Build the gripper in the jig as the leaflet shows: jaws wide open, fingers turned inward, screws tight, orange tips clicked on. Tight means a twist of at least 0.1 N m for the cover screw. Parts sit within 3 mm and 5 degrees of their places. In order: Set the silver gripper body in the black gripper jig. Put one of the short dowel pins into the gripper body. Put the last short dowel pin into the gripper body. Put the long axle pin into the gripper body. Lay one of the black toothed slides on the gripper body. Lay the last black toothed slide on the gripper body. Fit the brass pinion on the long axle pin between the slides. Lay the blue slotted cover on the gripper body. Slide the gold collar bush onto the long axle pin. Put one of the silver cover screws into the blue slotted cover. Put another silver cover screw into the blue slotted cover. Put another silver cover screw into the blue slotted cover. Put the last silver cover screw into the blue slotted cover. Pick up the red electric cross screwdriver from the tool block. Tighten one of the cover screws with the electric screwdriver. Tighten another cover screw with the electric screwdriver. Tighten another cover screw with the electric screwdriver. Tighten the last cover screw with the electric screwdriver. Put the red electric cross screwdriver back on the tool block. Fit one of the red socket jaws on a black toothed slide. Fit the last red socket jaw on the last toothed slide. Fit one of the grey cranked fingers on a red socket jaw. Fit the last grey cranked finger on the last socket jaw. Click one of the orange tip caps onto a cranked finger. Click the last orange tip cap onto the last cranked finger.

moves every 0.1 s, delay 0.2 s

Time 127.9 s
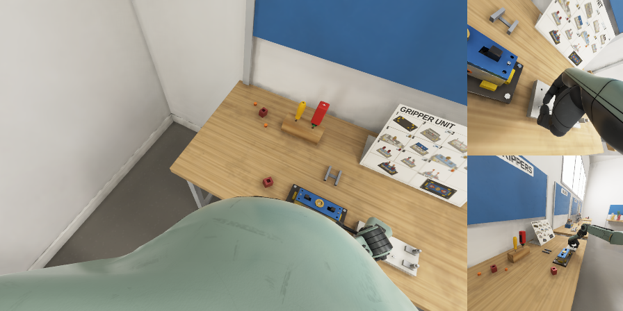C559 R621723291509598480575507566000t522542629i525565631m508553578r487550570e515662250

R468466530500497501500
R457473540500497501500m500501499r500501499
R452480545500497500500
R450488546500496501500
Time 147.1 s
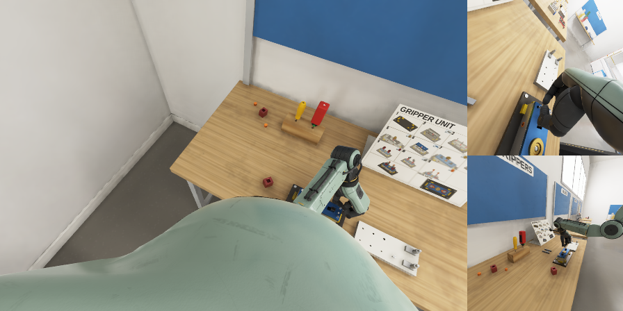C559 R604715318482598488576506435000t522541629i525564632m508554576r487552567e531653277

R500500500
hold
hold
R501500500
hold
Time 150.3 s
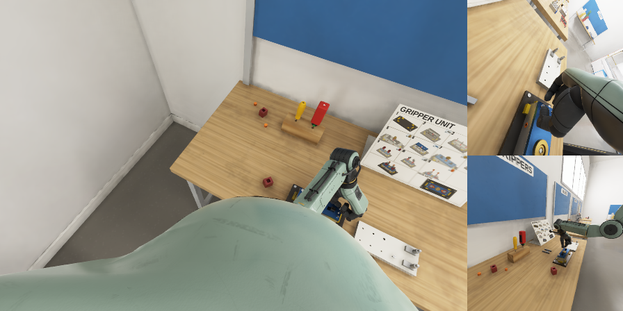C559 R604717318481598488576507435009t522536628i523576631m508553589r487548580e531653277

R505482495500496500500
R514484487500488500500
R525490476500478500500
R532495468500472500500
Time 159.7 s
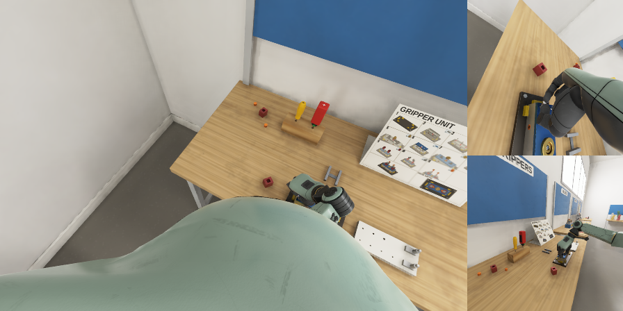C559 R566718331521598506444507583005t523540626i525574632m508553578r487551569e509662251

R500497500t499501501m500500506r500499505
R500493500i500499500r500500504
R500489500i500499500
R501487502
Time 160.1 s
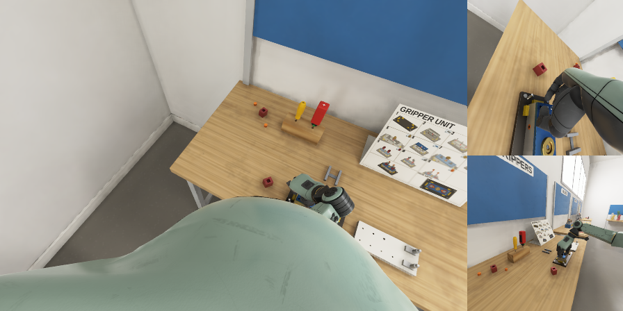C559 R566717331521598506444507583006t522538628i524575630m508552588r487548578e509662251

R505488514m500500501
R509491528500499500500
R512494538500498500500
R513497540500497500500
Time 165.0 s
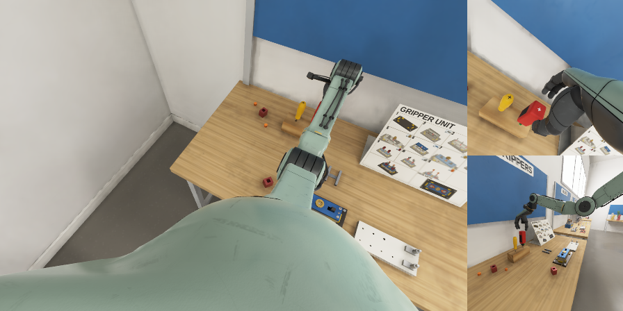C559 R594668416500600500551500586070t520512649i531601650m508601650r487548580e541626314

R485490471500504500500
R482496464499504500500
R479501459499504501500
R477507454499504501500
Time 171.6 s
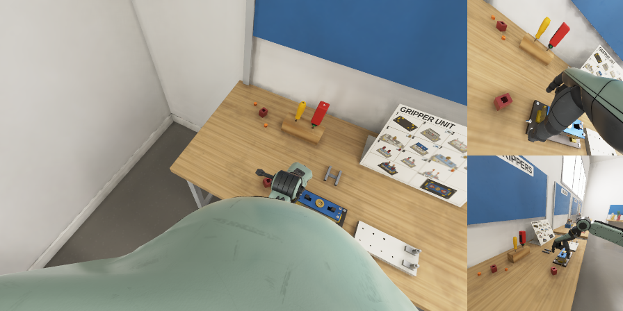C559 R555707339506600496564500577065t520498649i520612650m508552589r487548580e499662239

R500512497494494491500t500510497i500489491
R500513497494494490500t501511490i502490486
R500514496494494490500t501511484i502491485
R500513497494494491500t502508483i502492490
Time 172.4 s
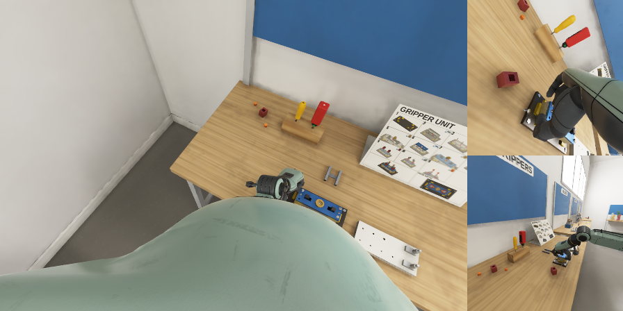C559 R556717336533593481550500586025t522524629i523584630m508552589r487548580e499662236

R500508498498497496500i500496500
R500507499499498497500t501500500
R500506499t500501500i500498500
R500505499t500502500
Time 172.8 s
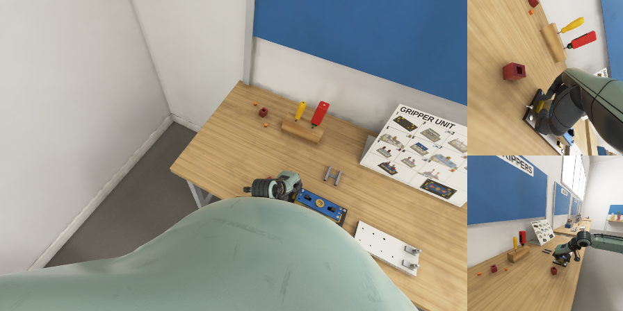C559 R557721335540589480546499589013t522533629i523578631m508552589r487548580e499662235

R500504500t500500499i500499500r500500499
R500503500t500502499i500497499m500500499r500500498
R500502500t500502500i500499500m500501500r500500499
R500501500t500502500i500498499
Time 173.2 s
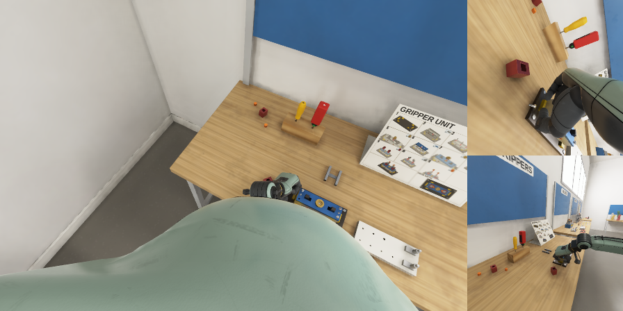C559 R557723335541589479546499589012t522534628i523577631m508552589r487549580e499662235

Ri500501500m500500501r500500501
hold
hold
R500505500
R500510500500500499500
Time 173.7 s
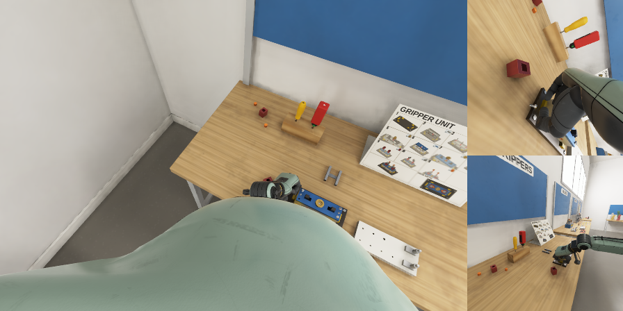C559 R557724335541589480546499589009t522536628i524576630m508552590r487548580e499662235

R500511500
R500510500
R500508500
R500506500
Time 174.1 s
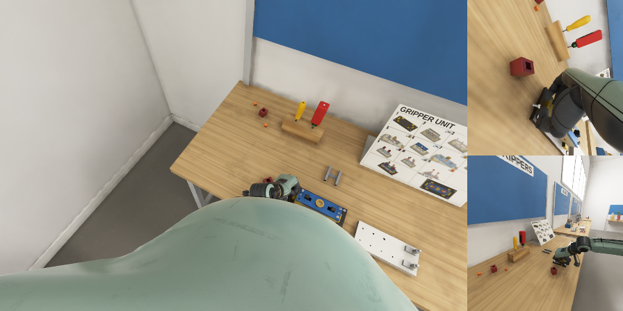C559 R557728335542589479546499589009t522536628i524576630m508552590r487549580e500662236

R499504500
hold
hold
hold
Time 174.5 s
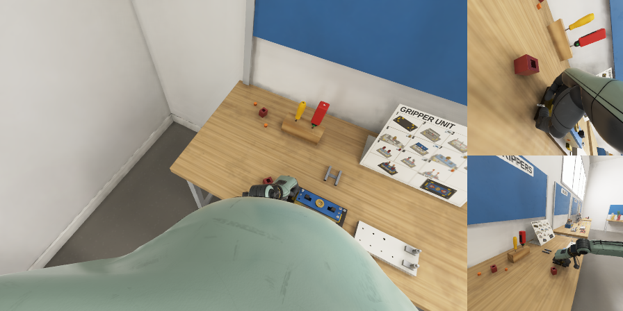C559 R557730335542589479546499589009t522536628i524576630m508552590r487549580e500662236

Rt500503500i500497500
Rt500504500i500495500
hold
Rt500503500i501495500
Ri501495500
Ri501495500
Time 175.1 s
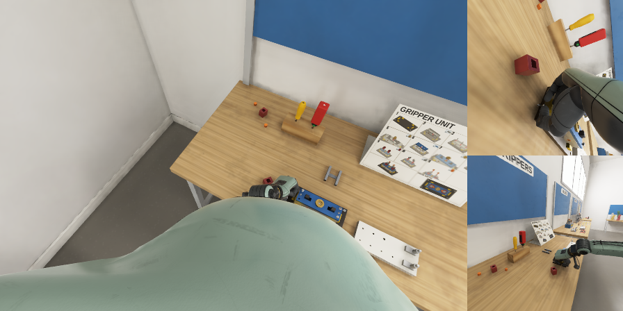C559 R557730335542589480546499589004t522539628i524572630m508552590r487549580e500662236

Rt500503500i500495500
Rt500504500i500495500
Ri500496500
Rt500501499i500498498
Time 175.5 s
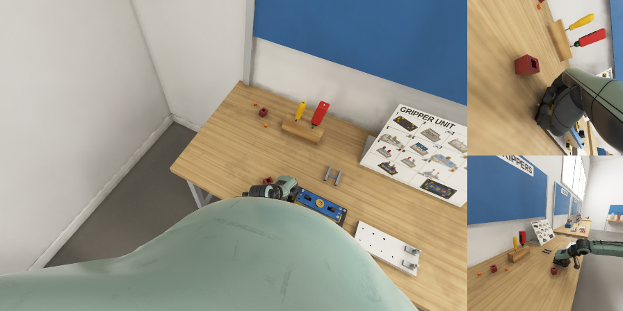C559 R557730335542589480546499589000t522542628i525566631m508552590r487549580e500662236

Rt500503498i501496497m500500497r500500497
Rt501506496i502494495m500500496r500500496
Ri501494497
Rt501508497i501493497m500500496r500500497
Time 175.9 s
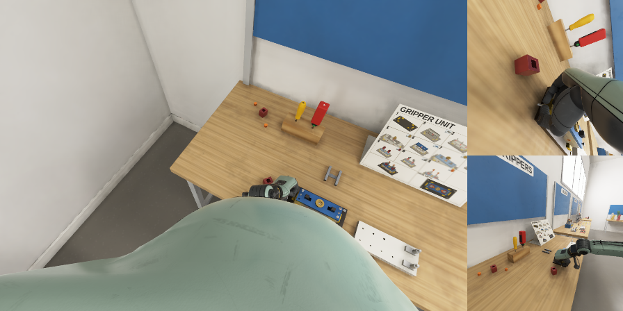C559 R557730335542589480546499589000t522542629i525565631m508552587r487549577e500662236

Rm500500496r500500497
Rm500500496r500500497
Rm500500496r500501497
Rm500500496r500501497
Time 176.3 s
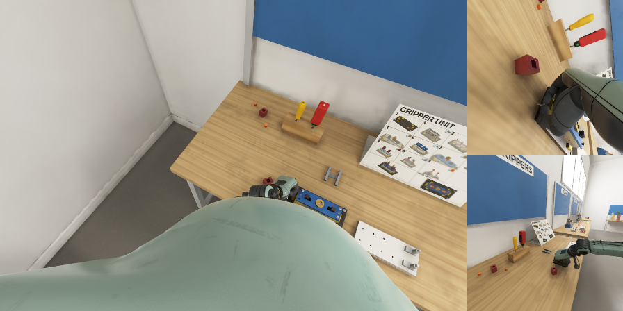C559 R557730335542589480546499589000t523542629i525565631m508552582r487549573e500662236

hold
Rm500501497r500501497
hold
R501499500
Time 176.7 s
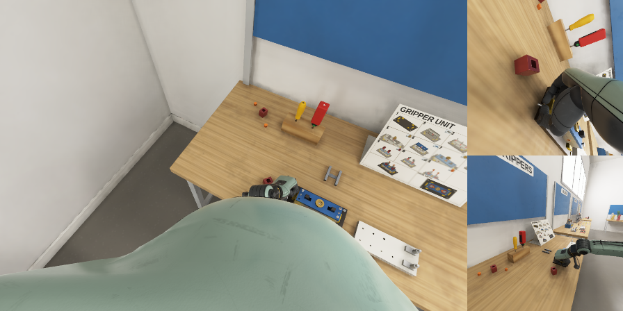C559 R557730335542589480546499589000t523542629i525565631m508553578r487550570e500662236

R501498500m500501499r500501498
R500495500
R500492500
R500490500
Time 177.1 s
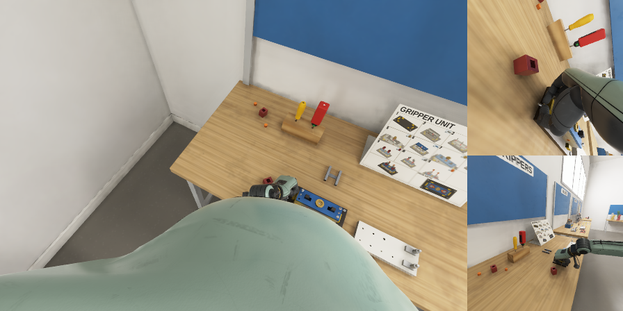C559 R557729335541589479546499589000t523542629i525565631m508554576r487551567e499662236

R500488500
R500488500
R500491500
R500495500
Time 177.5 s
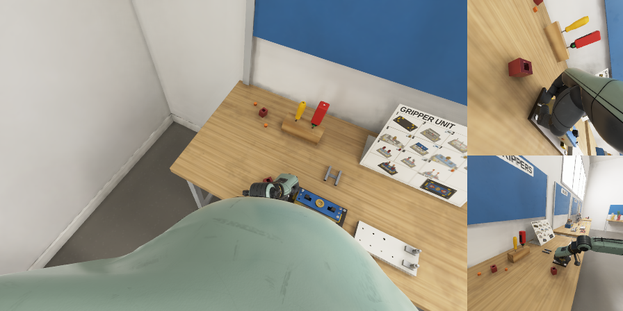C559 R557724335542589480546499589000t523542629i525565631m508554576r487551567e499662235

R500498500
hold
hold
R500489500
R501478501499498500500
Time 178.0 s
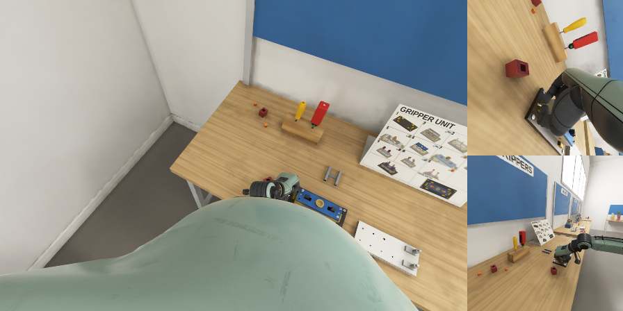C559 R557722335541589480546499589000t523542629i525565631m508554576r487551567e499662235

R506474506498491498500
R511475512498483496500
R513482513497479494500
R512488511497478494500
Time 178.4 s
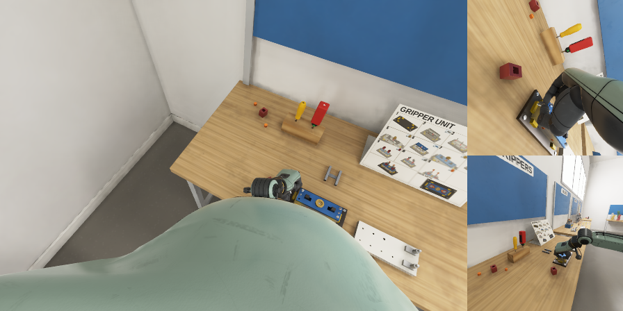C559 R559713337545587482537500593000t523542629i525565631m508554576r487551567e499662236

R511492508498478494500
R510494506499478494500
R508497503500479494500
R506498501500481494500
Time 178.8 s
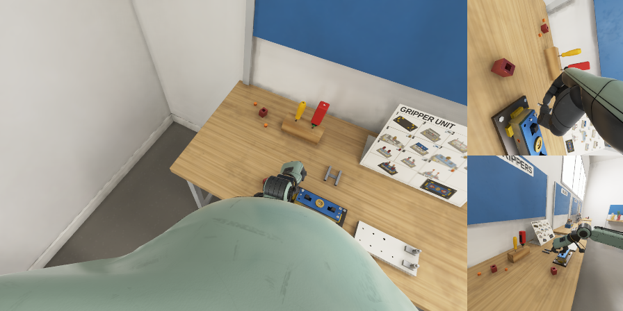C559 R564708342557582496504502600000t523542629i525565631m508554576r487551567e497662236

R505498500500482494500
R505499499501482494500
R504500498501482495500
R503500496501482495500
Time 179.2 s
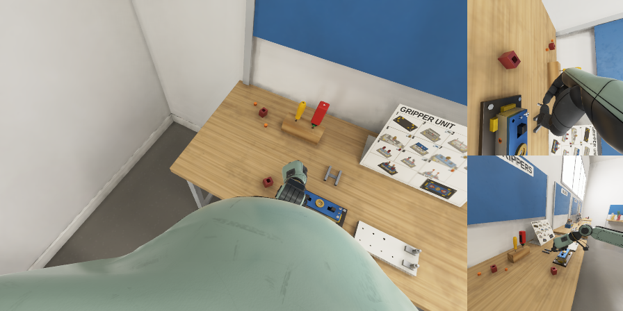C559 R567706343562577514475502597000t523542629i525565631m508554576r487551567e495662235

R502501494501482495500
R501502493501482495500
R501502492502481495500
R500503489503480495500
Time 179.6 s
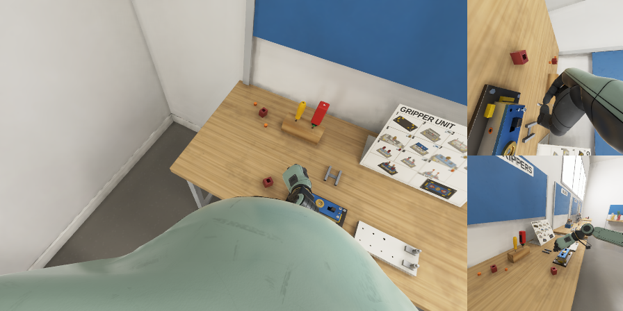C559 R568707342561571535446504584000t523542629i525565631m508554576r487551567e493662236

R499504487503479495500
R498505485503478495500
R497508482504476495500
R497510482504479496500
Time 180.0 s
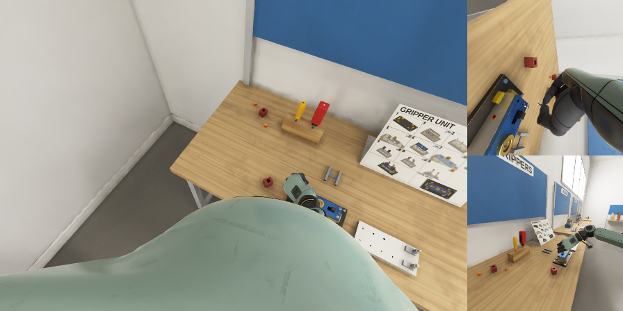C559 R567707338553565555425505566000t523542629i525565631m508554576r487551567e493662239

R498512486503484497500
R498513491502490499500
R499512497500496500500
R499509500
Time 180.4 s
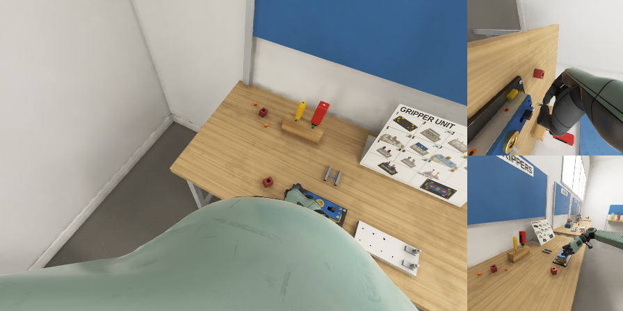C559 R565711332538557572410506543000t523542629i525565631m508554576r487551567e496662242

R500504500
hold
hold
hold
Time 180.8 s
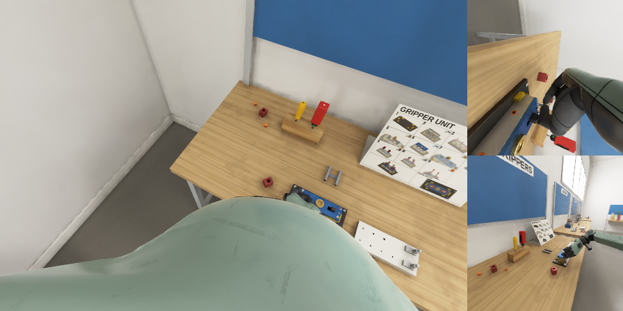C559 R565714331537558573409506541000t523542629i525565631m508554576r487551567e497662243

hold
R500501500
R500502499
hold
R500501499
R500502500
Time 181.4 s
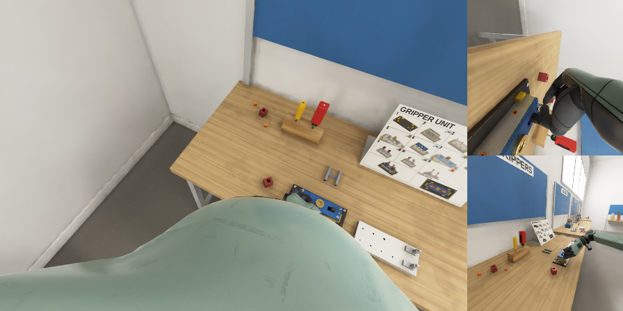C559 R565715331537558573409506541000t523542629i525565631m508554576r487551567e497662243

hold
R500502500
R500503500
hold
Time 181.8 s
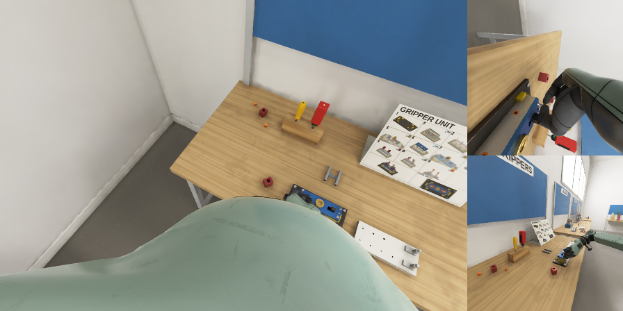C559 R565715331537558573409506542000t522542629i525565631m508554576r487551567e497662243

R500503501
hold
hold
R500502500
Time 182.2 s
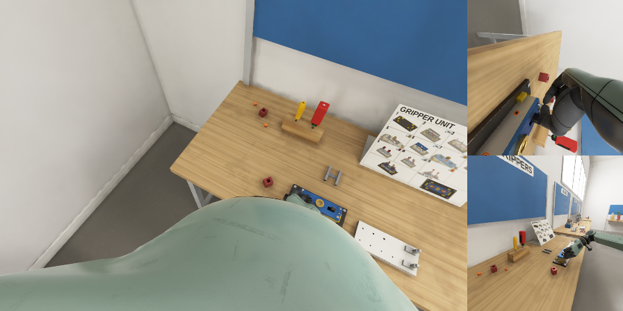C559 R565716331537558573409506542000t521542629i525565631m508554576r487551567e497662243

hold
hold
R500500500
R500499500
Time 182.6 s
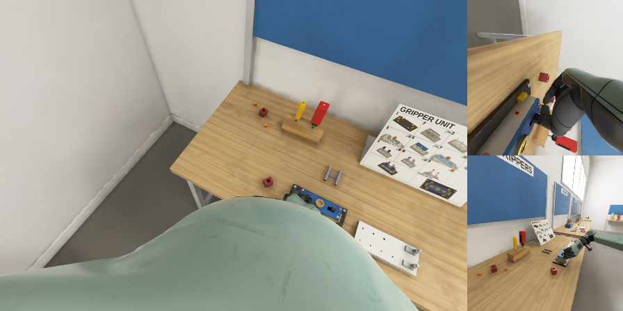C559 R565716331537558573409506542000t521542629i525565631m508554576r487551567e497662243

R500498501
R500498500
hold
R500499498
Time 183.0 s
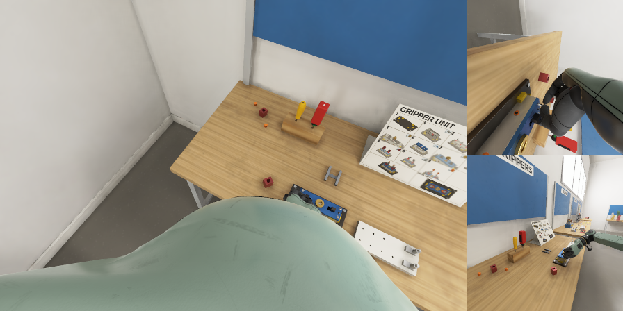C559 R565715331537558573409506541000t522542629i525565631m508554576r487551567e497662243

hold
hold
R500501500
hold
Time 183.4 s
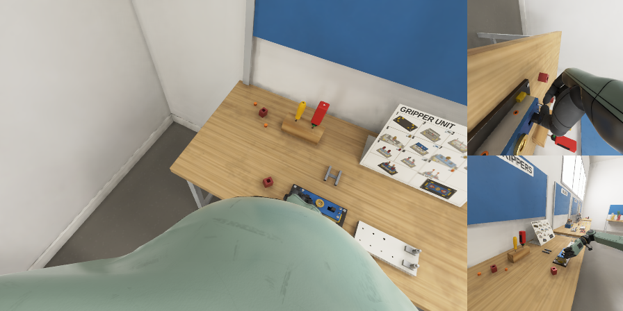C559 R565715330537558573409506541000t522542629i525565631m508554576r487551567e496662243

hold
hold
R500501500
R500502500
R500502500
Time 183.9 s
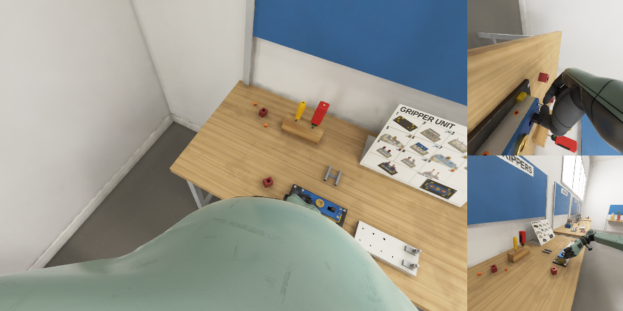C559 R565715330537558573409506541000t522542629i525565631m508554576r487551567e496662243

R500502500
R500502500
hold
R500501500
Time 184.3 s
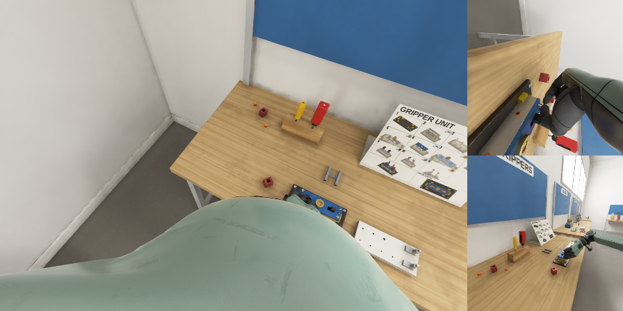C559 R565716330537558573409506541000t522542629i525565631m508554576r487551567e497662243

hold
hold
hold
R499501500
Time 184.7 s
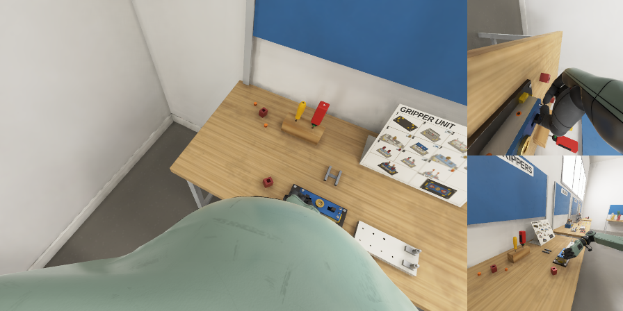C559 R565717330537558573409506541000t522542629i525565631m508554576r487551567e497662243

R499502500
R500503500
hold
R500501500
R500501500
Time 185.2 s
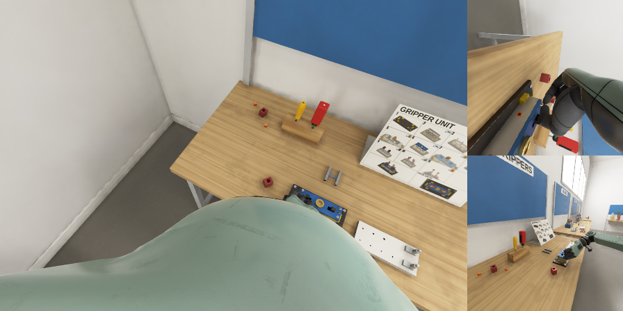C559 R565717330537558573409506541000t522542629i525565631m508554576r487551567e497662243

hold
Rt501507497i502492496
hold
hold
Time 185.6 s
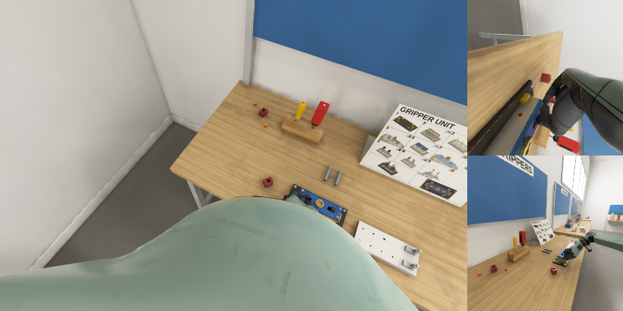C559 R565718330537558573409506541000t523544629i525566632m508554576r487551567e497662243

Rt500505497i500494496
Rt500502499i500498499
Rt500499500i500501500
hold
Rt500498500i500501500
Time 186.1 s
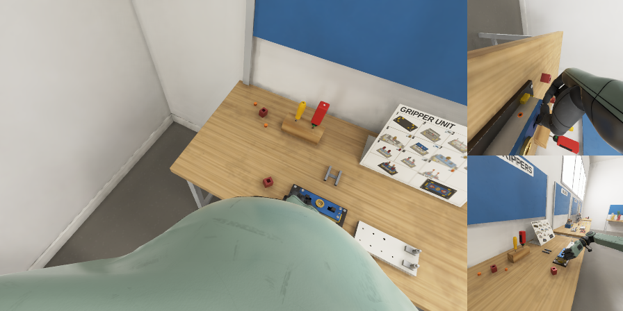C559 R565718330537558573409506541000t523544629i526566632m508554576r487551567e497662243

Rt500498500i500502500
Rt500496500i500504500
Rt500494500i499510500m500499504r500499504
Ri498511499m500500507r500498506
Rt500498500i498509499m500500507r500499506
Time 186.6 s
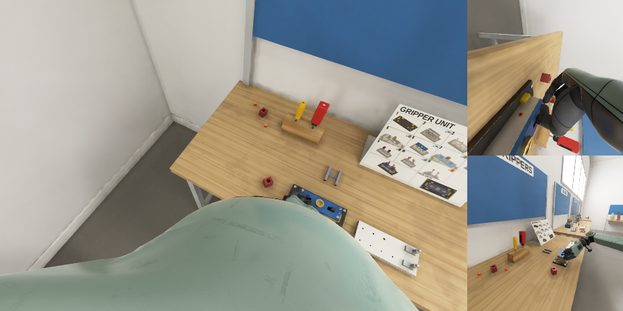C559 R565718330537558573409506542002t523540629i526569631m508554576r487551567e497662243

Rt500501500i499501499m500500507r500499507
R500496500i500497500m500499506r500499506
R500492500m500499505r500499505
R500488500
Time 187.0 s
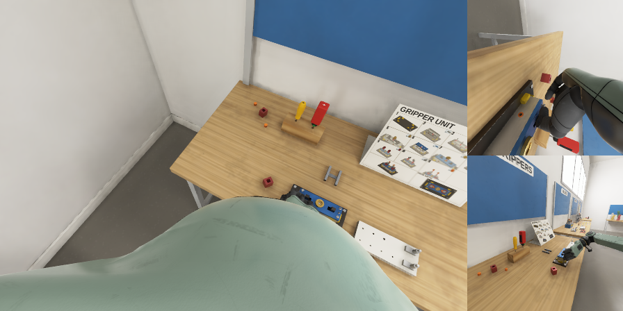C559 R565718330537558573409506541009t523537629i524578630m508553585r487549576e497662243

R501485502
R505483515500499500500m500500501
R510483530
R513490539500498500500
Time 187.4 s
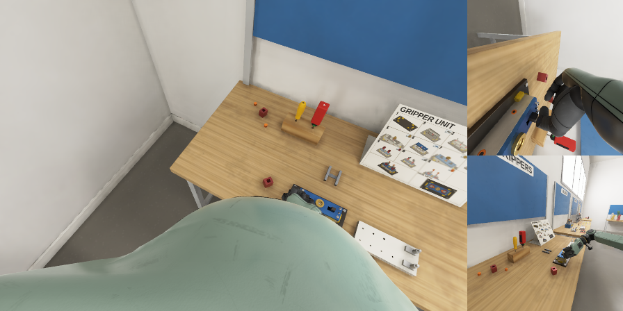C559 R566712331537558572409506541007t523538629i524575631m508553589r487548579e498662243

R514497540500497500500
R511503532
R507507521
R503505509
